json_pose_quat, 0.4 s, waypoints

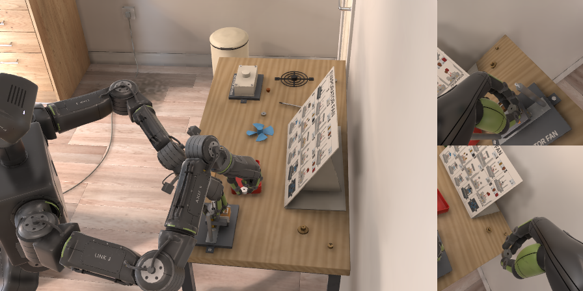R 553 -234 1148, 0 0 -100, 100 8 0, 11, tips 14 35 125, 24 61 125, 6 61 125, -10 43 56, -22 42 51. L 496 -104 953, 0 0 -100, -81 58 0, 9, tips 18 -35 124, 24 -58 125, 6 -60 125, -9 -40 61, -21 -40 55. Base. Camera 193 -1201 2193, 23 72 -65, 93 -35 -7
{"right": {"position": [0.553, -0.234, 1.148], "rotation": [0.000, -0.677, -0.736, -0.002], "gripper": 0.011, "thumb": [0.014, 0.035, 0.125], "index": [0.024, 0.061, 0.125], "middle": [0.006, 0.061, 0.125], "ring": [-0.010, 0.043, 0.056], "little": [-0.022, 0.042, 0.051]}, "left": {"position": [0.496, -0.104, 0.953], "rotation": [0.001, 0.458, -0.889, 0.000], "gripper": 0.009, "thumb": [0.018, -0.035, 0.124], "index": [0.024, -0.058, 0.125], "middle": [0.006, -0.060, 0.125], "ring": [-0.009, -0.040, 0.061], "little": [-0.021, -0.040, 0.055]}, "base": [0.000, 0.000, 0.000]}

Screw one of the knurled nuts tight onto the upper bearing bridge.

{"right": {"position": [0.554, -0.234, 1.148], "rotation": [-0.001, -0.676, -0.736, -0.001], "gripper": 0.000, "thumb": [0.015, 0.045, 0.121], "index": [0.022, 0.055, 0.123], "middle": [0.006, 0.056, 0.124], "ring": [-0.010, 0.043, 0.055]}, "left": {"position": [0.497, -0.104, 0.954], "rotation": [0.001, 0.165, -0.986, 0.000], "gripper": 0.000, "thumb": [0.015, -0.060, 0.113], "index": [0.021, -0.043, 0.119], "middle": [0.006, -0.047, 0.119], "ring": [-0.010, -0.040, 0.058], "little": [-0.021, -0.040, 0.053]}}
